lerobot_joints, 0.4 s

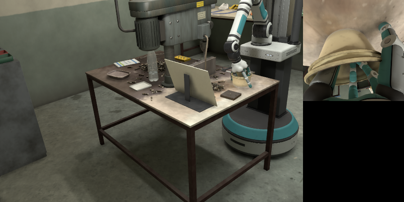R joints -11 31 109 17 60 -163, 466 146 28, -35 19 -92, -88 26 39, 6, tips 0 -11 146, 92 -29 143, 6 8 146, -8 8 146, -90 -29 144. Torso joints 514. Base. Camera 1956 1125 728, -54 -73 -42, -77 63 -9
{"j1.pos": -11.2, "j2.pos": 30.9, "j3.pos": 109.2, "j4.pos": 16.9, "j5.pos": 59.7, "j6.pos": -162.7, "grip.pos": 4, "thumb_x.pos": 0.0, "thumb_y.pos": -11.4, "thumb_z.pos": 146.0, "index_x.pos": 92.1, "index_y.pos": -28.9, "index_z.pos": 143.3, "middle_x.pos": 5.5, "middle_y.pos": 8.3, "middle_z.pos": 146.4, "ring_x.pos": -7.8, "ring_y.pos": 8.1, "ring_z.pos": 146.3, "little_x.pos": -90.1, "little_y.pos": -29.3, "little_z.pos": 144.3, "t1.pos": 514.3, "forward.pos": 0.0, "left.pos": 0.0, "turn_left.pos": 0.0}

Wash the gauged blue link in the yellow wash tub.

{"j1.pos": -11.6, "j2.pos": 32.4, "j3.pos": 107.9, "j4.pos": 15.2, "j5.pos": 61.4, "j6.pos": -168.4, "grip.pos": 0, "thumb_x.pos": -1.0, "thumb_y.pos": 1.8, "thumb_z.pos": 138.0, "index_x.pos": 89.0, "index_y.pos": -28.5, "index_z.pos": 144.9, "middle_x.pos": -0.9, "middle_y.pos": -0.4, "middle_z.pos": 139.6, "ring_x.pos": 0.2, "ring_y.pos": -1.2, "ring_z.pos": 139.2, "little_x.pos": -89.0, "little_y.pos": -29.0, "little_z.pos": 144.9, "t1.pos": 513.8, "forward.pos": 0.0, "left.pos": 0.0, "turn_left.pos": 0.0}
